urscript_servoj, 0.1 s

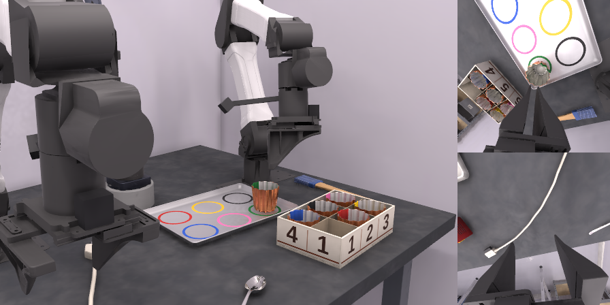R joints 2 26 72 83 91 0, 398 -293 121, -3 -1 -100, -3 100 -1, 75. L joints 16 -32 134 66 86 64, 203 205 97, 18 -12 -98, -72 66 -21, 12. Camera 879 -463 386, -74 61 -27, 64 77 0
servoj([0.0264, 0.4622, 1.2587, 1.4498, 1.5848, -0.0009]) # right
rq_move(0) # right
servoj([0.2877, -0.5520, 2.3342, 1.1536, 1.5048, 1.1213]) # left
rq_move(215) # left

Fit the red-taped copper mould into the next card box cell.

servoj([0.2279, -0.3883, 2.2520, 1.1094, 1.5021, 1.0704]) # left
